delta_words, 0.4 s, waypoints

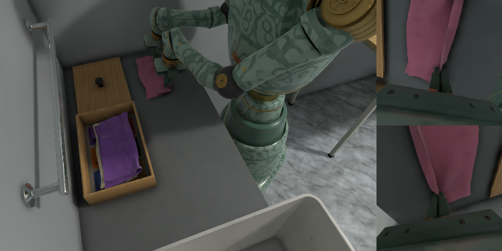R -145 759 929, -22 97 14, -93 -16 -32, 3. L -88 758 766, -18 98 3, 94 16 31, 2. Base. Camera 782, 0 81 59, 100 1 0

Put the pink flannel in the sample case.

R left 49 up 127 near 54 tipnear 4 tipleft 10 close 1 L left 49 up 126 near 59 tipnear 4 tipleft 10 close 2 B500500500
